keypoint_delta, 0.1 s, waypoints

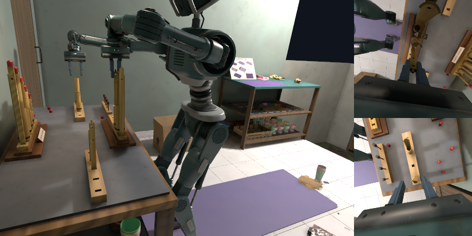R -563 238 1317, 14 94 -31, -91 0 -41, 43. L -255 173 995, 0 100 0, -91 0 -41, 15. Base. Camera 456, 3 33 94, 100 -8 0

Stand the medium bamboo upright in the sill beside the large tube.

R499500500502500500502500500 L501502496515499507487499495 B500500500
